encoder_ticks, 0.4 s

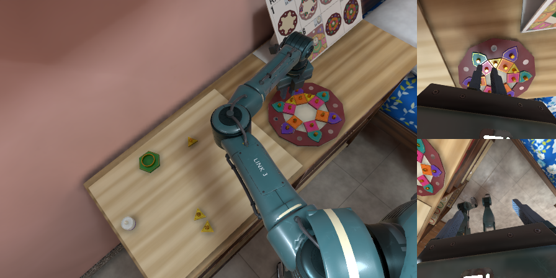R joints 106 52 -89 121 -75 97 -111, 371 -190 1053, 0 0 -100, 0 -100 0, 110. L joints 83 27 -89 70 85 -85 61, 564 154 900, 0 -1 -100, 30 -95 1, 20. Torso joints 389. Base. Camera 45 357 1668, 44 8 -89, -5 -99 -11
3248,2640,1040,3419,1198,3149,791,110,2996,2351,1033,2850,3019,1077,2746,20,389,0,0,2048

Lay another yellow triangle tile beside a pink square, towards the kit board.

3249,2640,1040,3419,1198,3150,791,110,3005,2540,1030,3005,3031,1074,2670,20,389,0,0,2048
